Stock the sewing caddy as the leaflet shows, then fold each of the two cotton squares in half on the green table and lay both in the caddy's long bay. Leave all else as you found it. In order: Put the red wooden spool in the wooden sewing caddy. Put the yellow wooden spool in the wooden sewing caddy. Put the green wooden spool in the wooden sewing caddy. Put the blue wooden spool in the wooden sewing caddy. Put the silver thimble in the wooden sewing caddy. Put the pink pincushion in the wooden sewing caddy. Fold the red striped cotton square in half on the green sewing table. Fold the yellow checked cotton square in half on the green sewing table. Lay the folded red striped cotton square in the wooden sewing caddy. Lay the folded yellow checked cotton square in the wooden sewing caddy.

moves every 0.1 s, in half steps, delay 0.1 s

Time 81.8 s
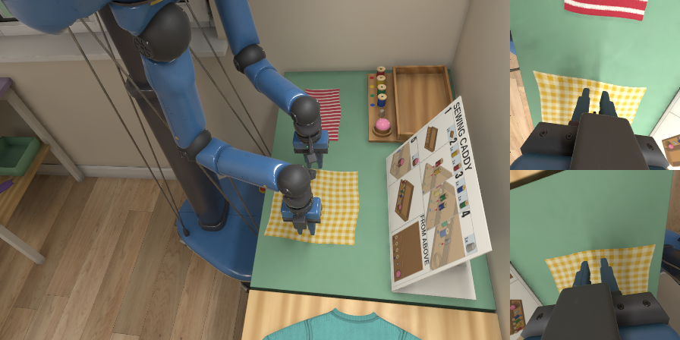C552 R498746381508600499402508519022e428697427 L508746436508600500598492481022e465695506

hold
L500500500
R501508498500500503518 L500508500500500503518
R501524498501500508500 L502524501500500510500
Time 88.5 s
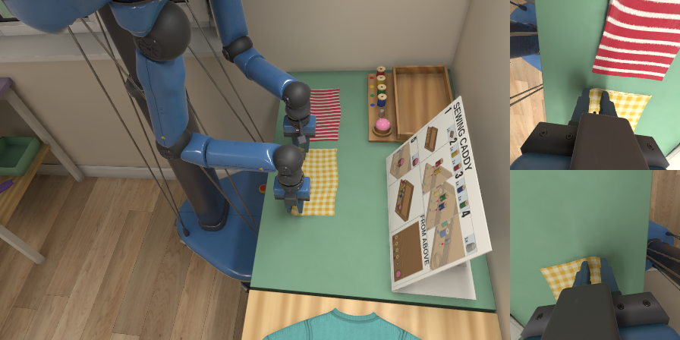C552 R490752403500600500401500515022e414695428 L499752459500600499599500485022e454698526

R509454566500500497500 L508456567501500498500
R512468590500500497500 L512470590501500496500
R513484603500500497500 L514486601
R513494605 L516494605500500497500
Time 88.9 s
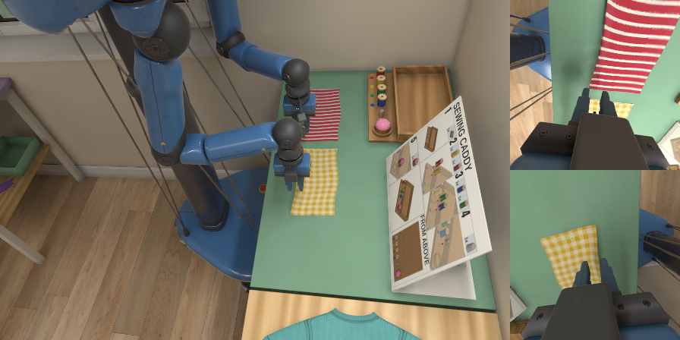C552 R493743419502600499401502515022e412694422 L501744475502600499599498485022e449698533

R516496605502500497500 L515496606501500496500
R518498606501500496500 L515498606
R516498608501500496500 L515500606501500496500
R516500608 L515502606501500496500
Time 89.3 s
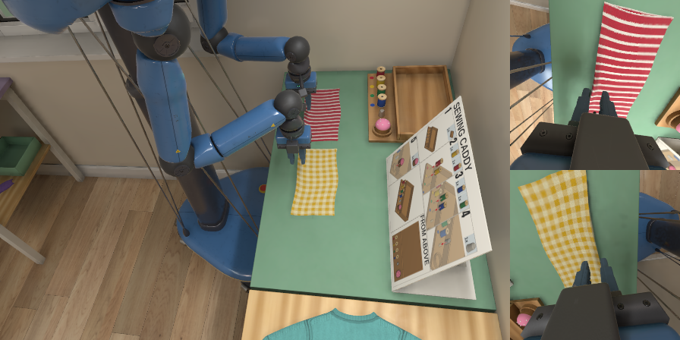C552 R496743442505600498401505515022e418696414 L504743498504600498599496485022e435695539

R515502606502500497500 L515502606501500496500
R514502604 L517502603501500496500
R516504595500500497500 L515506597502500497500
R511514567 L510516569502500497500
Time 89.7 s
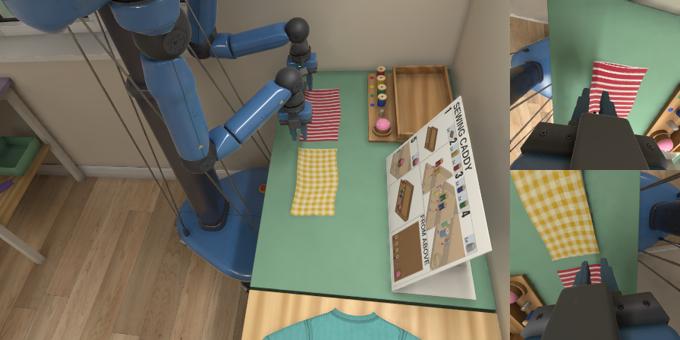C552 R499743465507600498401507515022e431698416 L507743521507600497599493485022e425693531

R506522539501500498500 L506524539
R503516517 L504516518
R501504506 L501504506
hold
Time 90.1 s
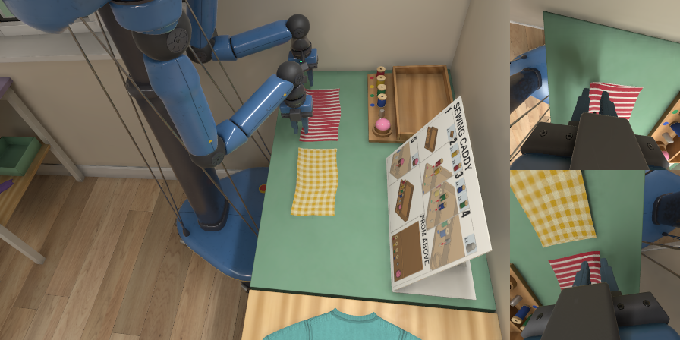C552 R500746473508600498401508515022e437698420 L509747529508600498599492485022e424693525

hold
R500514500 L500514500
R497528500502502501500 L497526500
R496530499 L497530500503500500500
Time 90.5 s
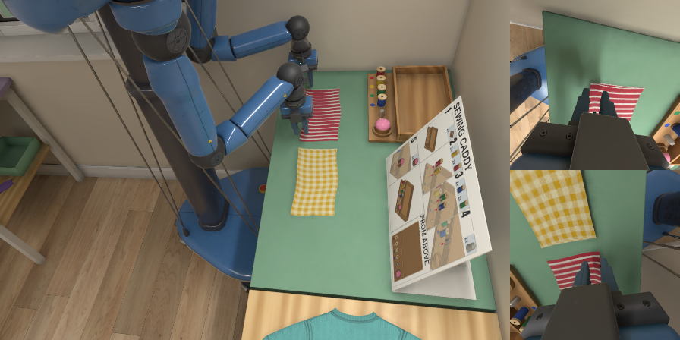C552 R500748473508600498402508515022e437698420 L509749528508600498599492485022e424693525

R497528500 L497528500
R498526499 L498524499
R498522499 L500520500
R500512500 L500512500
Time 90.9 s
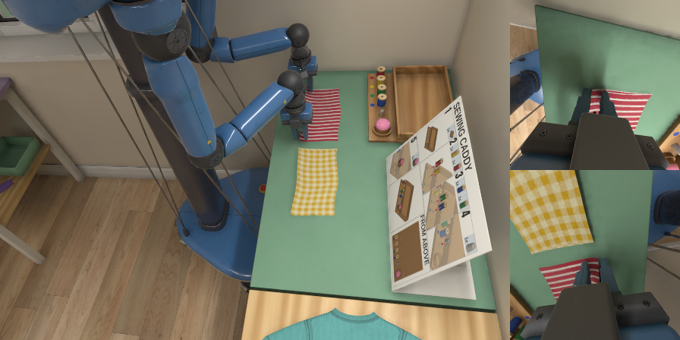C552 R499754473508600499402508516022e436698419 L508754529508600499599492485022e424693526

hold
R500500500
hold
R500500500500500500478 L500500500500500500478
hold
R503498500 L504500501
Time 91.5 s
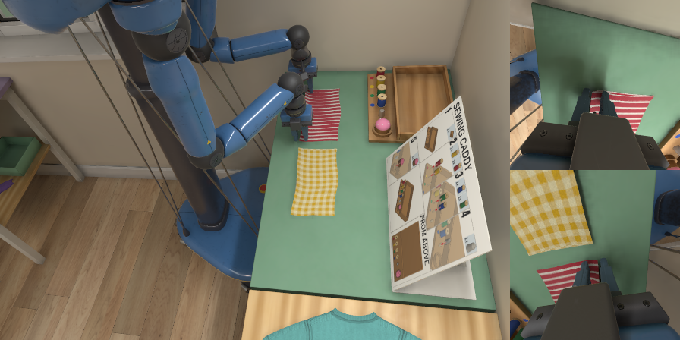C552 R499756473508600499402508516022e436698419 L508756529508600499599492485022e424693526

R506498499 L506498499
R506500499 L504498498
L503500500
hold
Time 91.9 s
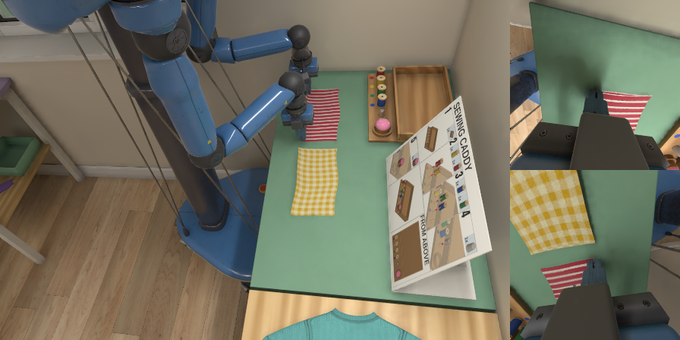C552 R500755473508600499402508516002e436698420 L509755528508600499599492485002e424693526

hold
hold
R506480499501500496500 L507476500499500494500
R516456499500500490500 L514452500499500492500
R526432501498500486500 L524430500498500486500
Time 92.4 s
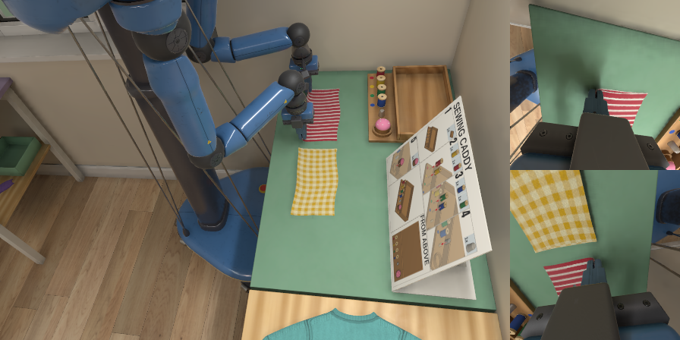C552 R501752473510599499402510516002e436698420 L510752528511599499598489485002e424693526

R536416501497500483500 L536416501497500483500
R552410503496500482500 L552412503498500482500
R568414504496500482500 L568414504497500480500
R583420505497500480500 L580420505497500480500
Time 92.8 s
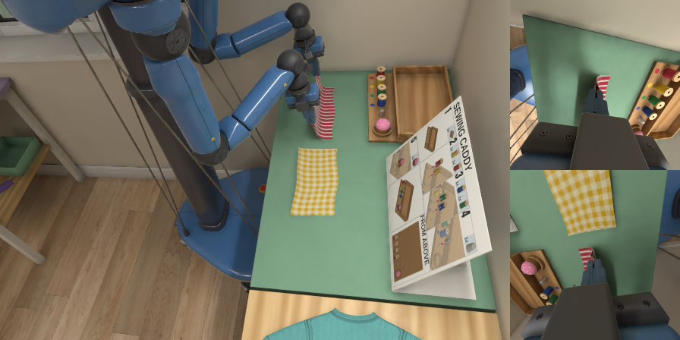C552 R511734473523597497404523515002e439698422 L519734529523597497596476485002e427694525

R590426505497500480500 L587426506497500480500
R593432505495500479500 L593430505497500480500
R594436503495498479500 L595436504497500480500
R600446498497498483500 L599448499497500483500
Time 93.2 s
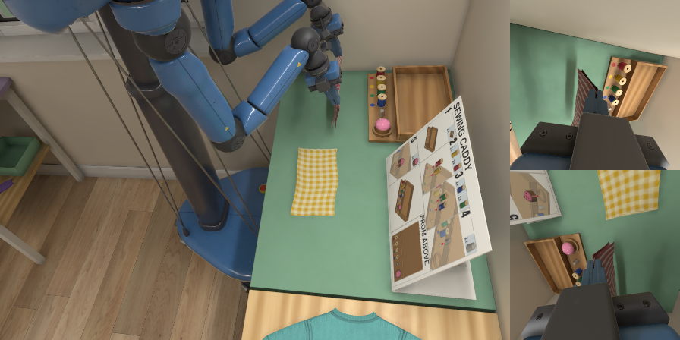C552 R528719474535594495408535515002e450696431 L537719530536593495592464486002e443697526

R605460494499500487500 L605460494498500489500
R609476489500500490500 L609474489499500492500
R611488486 L611488486500500493500
R609496485499500494500 L609494485499500494500
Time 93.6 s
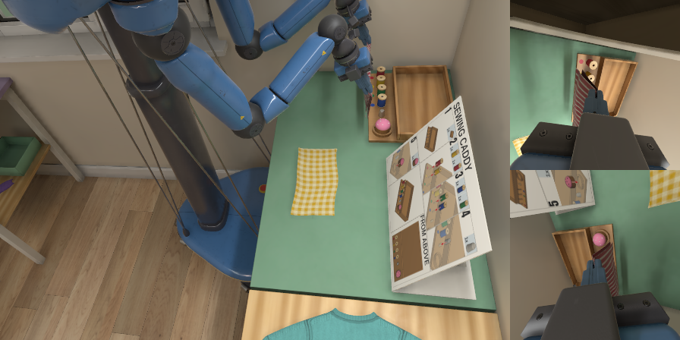C552 R554710472544589494412545513002e464692438 L563710529545589493588455486002e465697528

R609498485499500494500 L608498484499500494500
R609500485499500494500 L608500484499500494500
R608500484499500494500 L608500484499500494500
R603506483501500496500 L605504484499500494500
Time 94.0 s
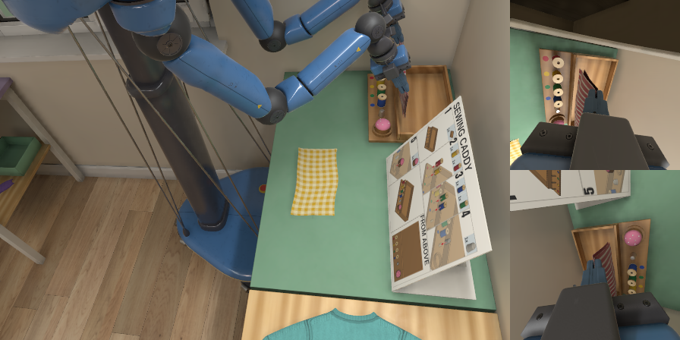C552 R579710469547588493413548513002e480684441 L587709525547588493587452487002e484693528

R599510485501500496500 L599510485
R593514488501500496500 L591514486501500496500
R584518489501500496500 L585518487499500494500
R577526489501500496500 L577528489499498494500
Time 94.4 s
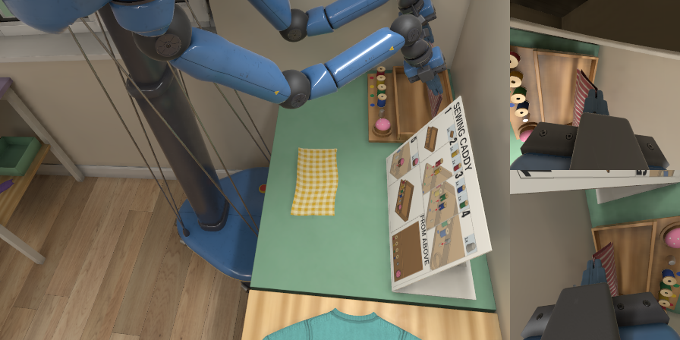C552 R601712465549587493414550513002e495673442 L609712522550586493585450487002e501685527

R565536492501500496500 L563536491
R532548496 L532548496
R499558502 L500556500
R475560504 L475560504
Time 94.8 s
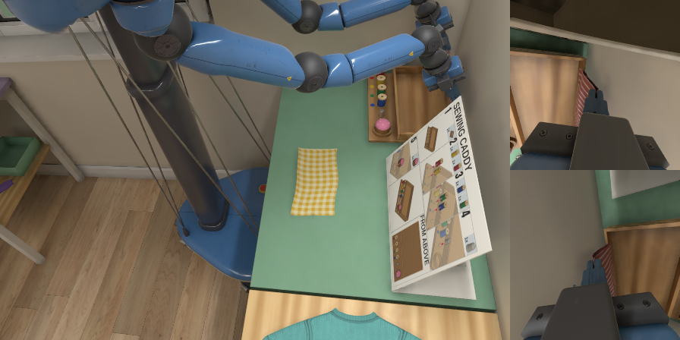C552 R612721464551586493415552513002e506662443 L620721520551586493585448488002e511678526

R461558506 L461558506500500500500
R454554509500500503500 L454554506500500503500
R450552508501500506500 L450552508501500506500
R447552509501500508500 L447552509501500508500
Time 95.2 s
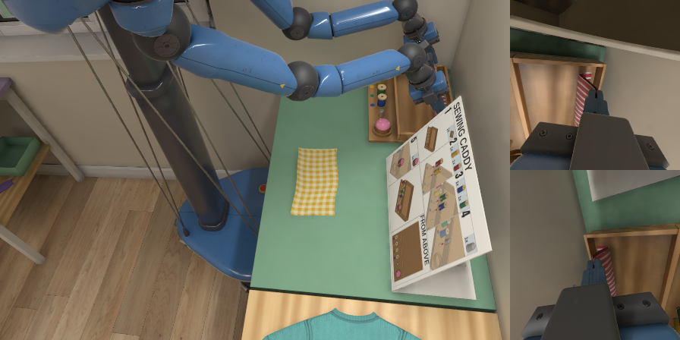C552 R603733465550586493415550514002e501668443 L612733521550586493585449487002e503683526

R447552509502500511500 L447552509502500511500
R447548509502500514500 L448548507502500514500
R448544507503500517500 L450544508503500517500
R454536506502500518500 L455536507504500518500
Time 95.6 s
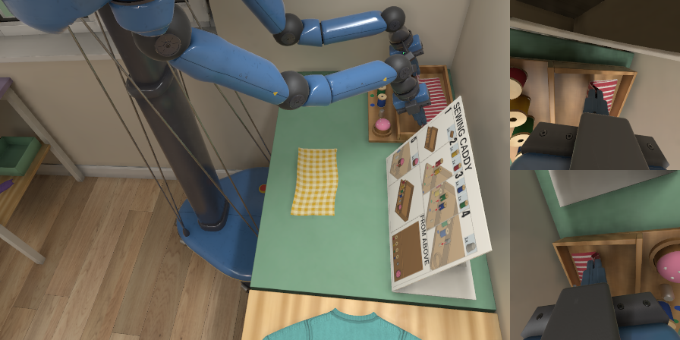C552 R592744467542591494410542514002e495674442 L600744523542591494590458487002e496687527

R461530506503500520500 L461530506503500520500
R478518504 L478516504
L494504501
R498500499499500502500 L498500499
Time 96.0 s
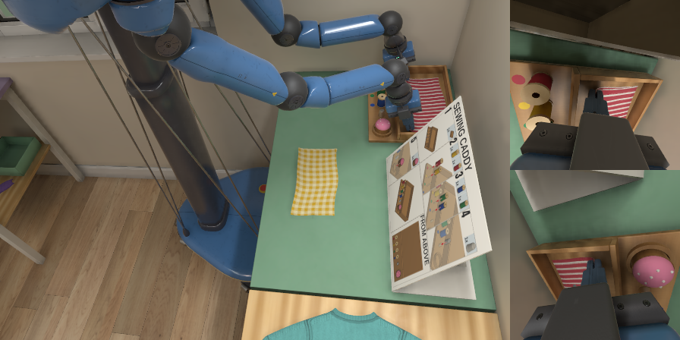C552 R585750468532595496407533515002e494675442 L594749524532595496593467486002e495688527

hold
R500498500
R500498500500500500511 L500500500500500500511
hold
hold
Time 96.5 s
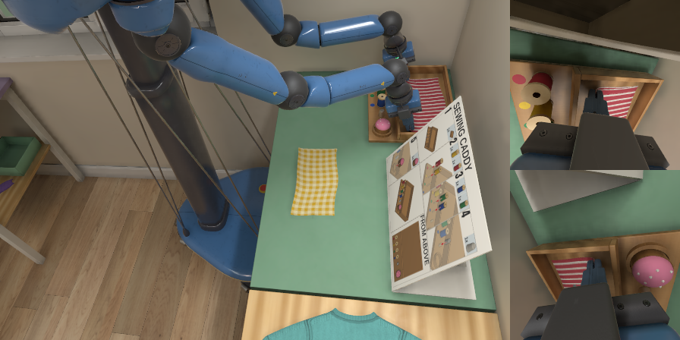C552 R585750468532595495406532515002e494674443 L593749524532594496593467486002e495688527

L500498500
hold
hold
R500496500 L500496500
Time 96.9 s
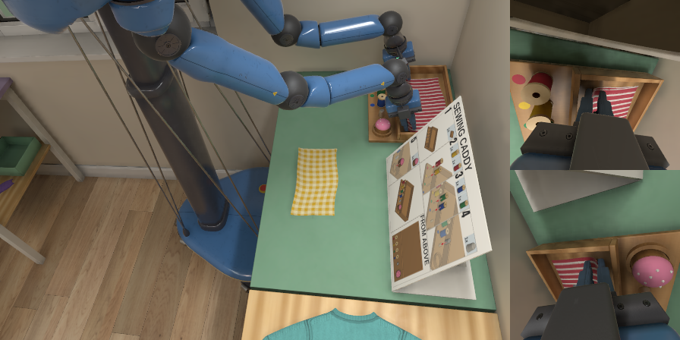C552 R585750468532595495406532515013e494674443 L593749524532595496593467486013e495688527

R500478500 L500478500
R497456498 L497456498
R481436489 L481436489
R461430475500500503500 L461430475500500503500
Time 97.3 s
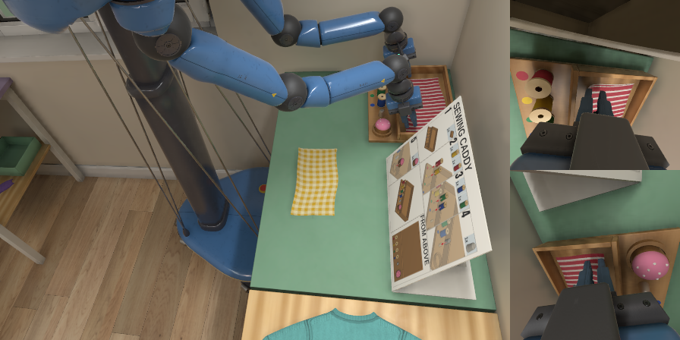C552 R585746468532595495406532515013e493676442 L594746524532594496593467486013e494688527

R437454457501500506500 L437452457501500506500
R419484445503500507500 L419482442501500508500
R409500438501500508500 L409500438501500508500
R408504436500500507500 L409504438500500507500
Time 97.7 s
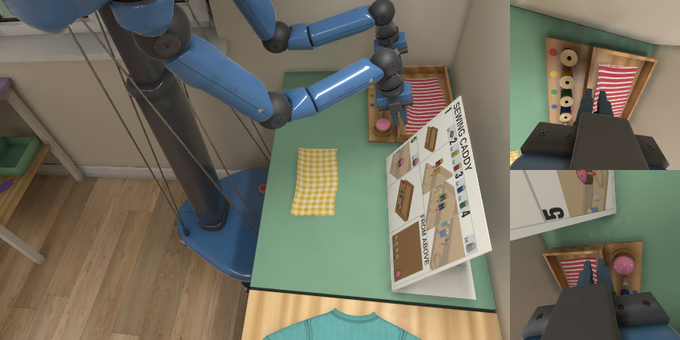C552 R572735459529596497406529515013e480686435 L581734515529596496594470486013e485692524

R409506438500500507500 L408506439500500507500
R408506439500500507500 L408506439501502508500
R408506439501500508500 L409508438501502508500
R409508438501500508500 L411508439500500507500
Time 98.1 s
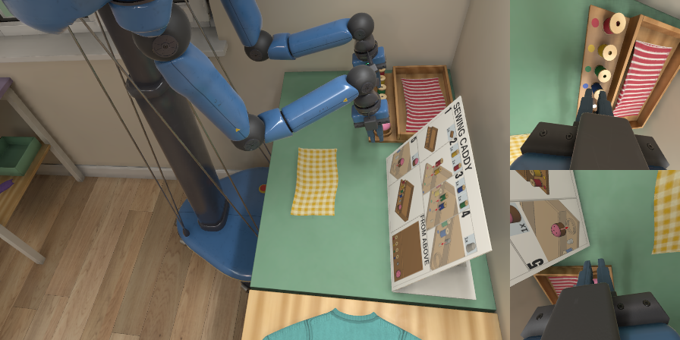C552 R552735446524597497404525515013e462694427 L561735502524597497596475485013e471696523

R409510438500500507500 L410508440500500507500
R410512440500500507500 L411510439500500507500
R410512440500500507500 L411510439500500507500
R411512439500502507500 L411512439501500508500
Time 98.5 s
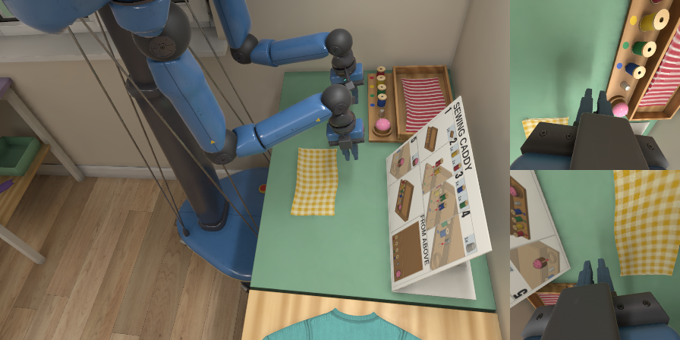C552 R532737432519598498403519515013e444698421 L541737488520598498597480485013e459698524

R411512439501502508500 L411512439501500508500
R410512440501500508500 L411514439500500507500
R410514440500500507500 L411514439500500507500
R411514442500500507500 L410514440500500507500
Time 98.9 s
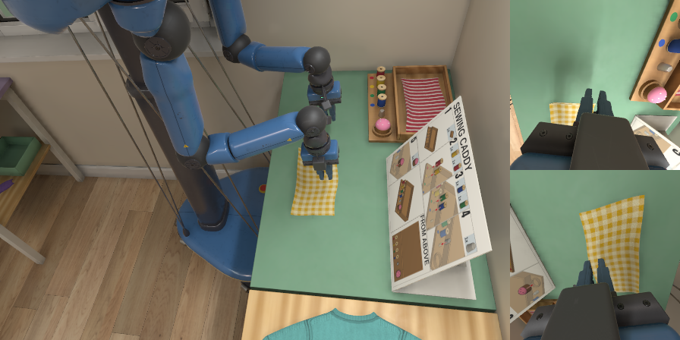C552 R512740419514599499402514515013e426697421 L521740475515599499598485485013e453698527

R414514441500500507500 L413514440499500509500
R421514446500500507500 L419516445499500509500
R444522462 L443522459
R469526478 L470526476500500503500
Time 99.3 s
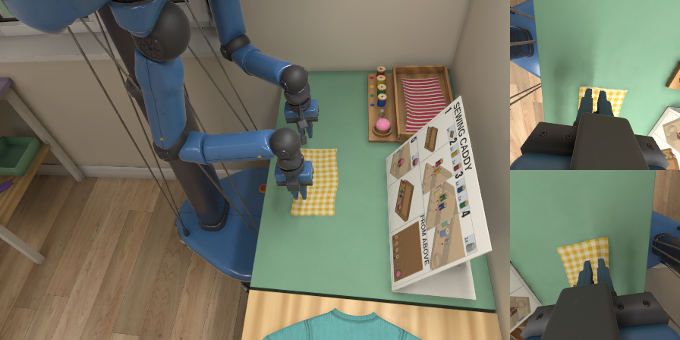C552 R493743406509600500402509515013e412694428 L502743462510600499598490485013e453698528

R487518491499500502500 L488518489
hold
hold
L500500500
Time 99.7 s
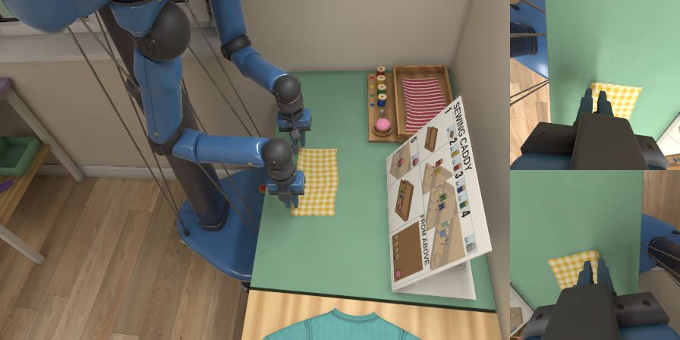C552 R489746403508600500402508515013e409693430 L498746459509600500599491485013e453698528

R500502500500500500509 L500502500499502502509
R500512497499500502500 L500512500
R500524497 L498524499
R501530498 L500530497
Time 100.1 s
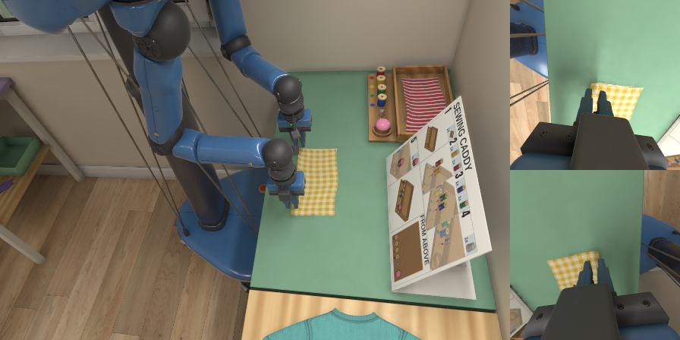C552 R489748403507600499401507515013e409693430 L498748459508600499598492484014e453698528

R500528500498500499500 L501530498499500502500
R500524500 L500526500
R498520499 L499520502
R498512499 L499510502
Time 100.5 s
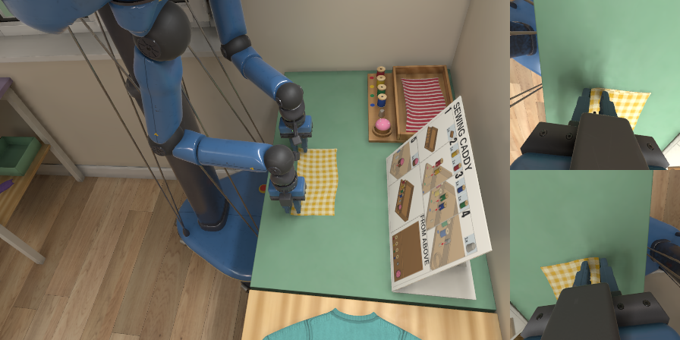C552 R489754403508600498401508515022e409693430 L498754459507600499599493484022e453698528

L500502500
hold
hold
R502500501500500500478 L501500498498500499478
R504500501 L504500498
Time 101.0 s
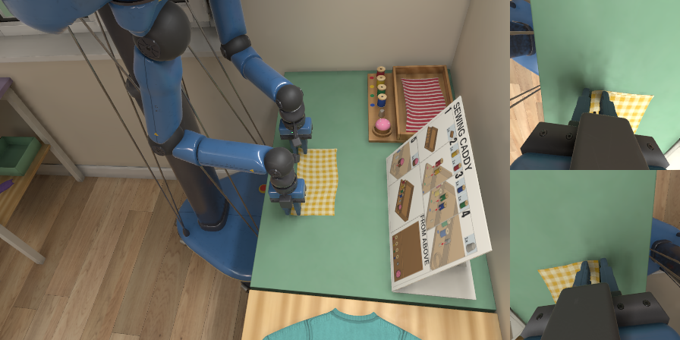C552 R489756403508600498402508515022e409693430 L498755459507600499599493484022e453698528

R506498499 L504500501
L504500501
R503500500 L503500500
hold
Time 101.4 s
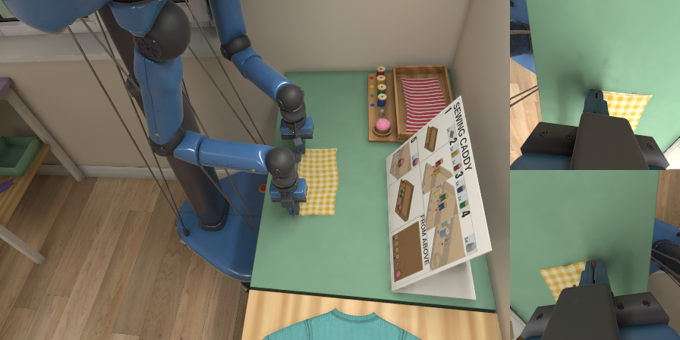C552 R490755403508600498402508515002e410693430 L499756459508600498598492484002e453698528

hold
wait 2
R506482509500500497500 L507480507500500497500
R513460517500500493500 L514458518500500493500
R523440526498500489500 L522440528499500487500
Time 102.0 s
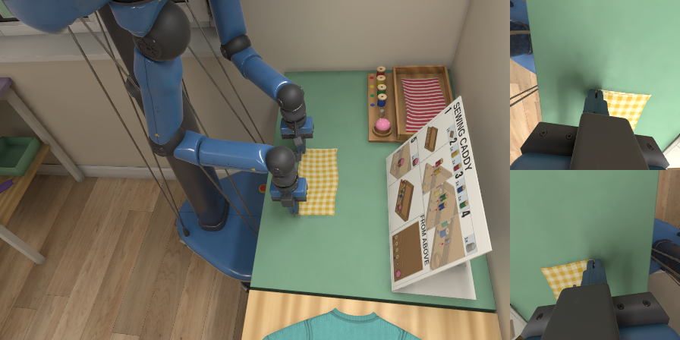C552 R490754404509600498402509515002e409693429 L499754459508600498598491484002e452698529

R529428538498500486500 L529428538499500484500
R538430554498500486500 L537428551498500486500
R545438564499500487500 L545436564499500487500
R551448573499500487500 L552450574499500487500
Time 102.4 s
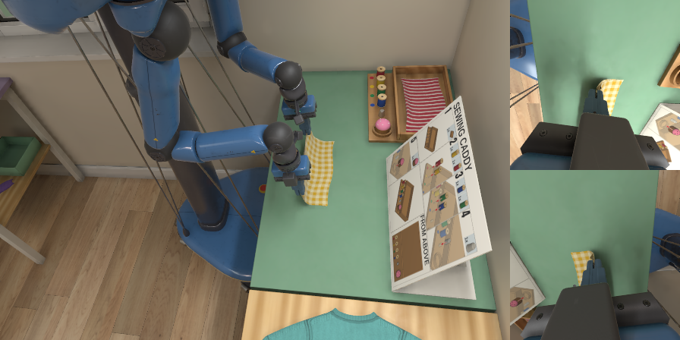C552 R497739412518598496403519515002e408693424 L506739468518598496597481485002e449698533

R555458581500500490500 L557460582498500489500
R557464585500500490500 L557464585500500490500
R557466585500498490500 L557464585500498490500
R555464584500498490500 L556466587500498490500
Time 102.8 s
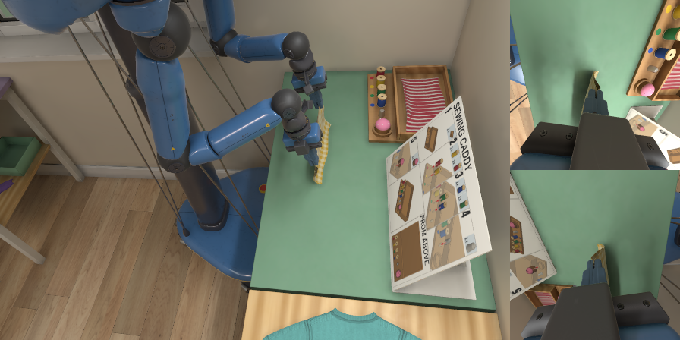C552 R509729429526596495405527515002e418696416 L517729485526596494595474485002e443697536

R554464586499500492500 L556466587500500490500
R556464587499500492500 L557466585500500490500
R555464584500498490500 L557464585500498490500
R557464582500498490500 L557464585500498490500
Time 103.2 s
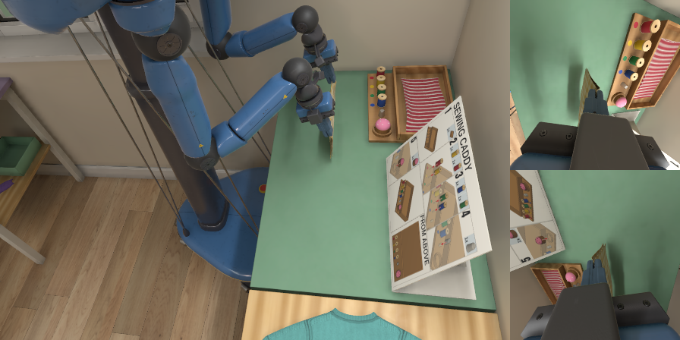C552 R521721448533594494407534514002e436698420 L530722504533594493593467486002e441697531

R559466582500500490500 L560466585501500488500
R567468575500500490500 L568468576501500488500
R578470563500498490500 L579472564500498490500
R592476544499498492500 L593478545499498492500
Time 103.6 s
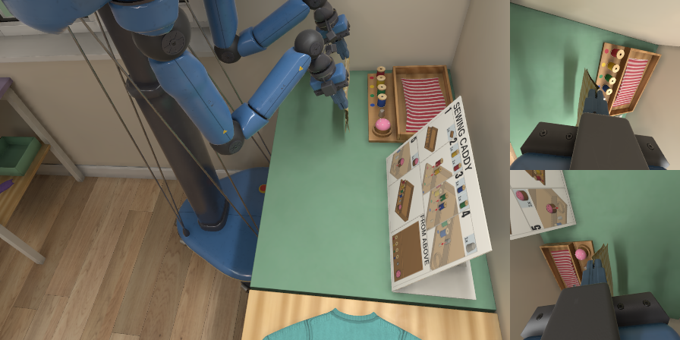C552 R535714466540591493410541513002e452696430 L543714522540591493590459486002e449698527

R601484523500500493500 L603484525500500493500
R605492504502500494500 L606490502499500494500
R606496490499500494500 L607496488499500494500
R606498482499500494500 L606498482
